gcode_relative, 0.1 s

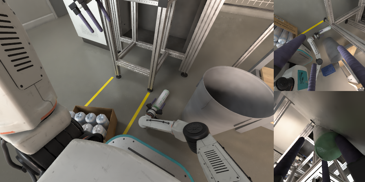R 641 98 48, 97 -11 -22, -22 2 -98, 84. L 532 466 656, 15 -40 -90, 95 -19 24, 103. Head 29 53. Camera 118 37 895, 52 29 -80, 48 -88 0

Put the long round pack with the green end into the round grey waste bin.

T1 G91 G1 X1.4 Y-0.6 Z-2.8
